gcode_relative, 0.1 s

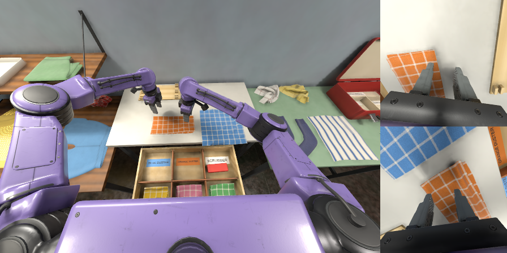R 539 -3 179, 2 3 -100, -94 33 -1, 43. L 601 175 179, -1 -3 -100, 94 -33 0, 41. Base. Camera 119 -2 749, 53 -2 -85, -3 -100 0

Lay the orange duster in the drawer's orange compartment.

T1 G91 G1 X-6.3 Y3.7 Z0.8 A0.2 B-0.1 C-3.7 S42.6
T2 G91 G1 X1.5 Y-4.7 Z1.3 A-0.1 B0.1 C-3.0 S40.5
